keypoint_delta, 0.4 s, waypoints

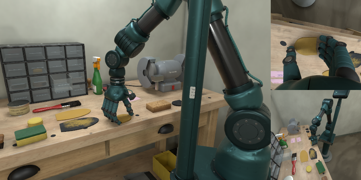R -76 361 758, -2 100 -2, -75 -3 -66, 76, tips 0 -77 144, 35 18 147, 12 17 147, -12 17 147, -35 17 147. Camera 379, 0 30 95, 100 0 0

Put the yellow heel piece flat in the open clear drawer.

R502503501493500494507500507t500501501i500491500m500491500r500491500l500491500
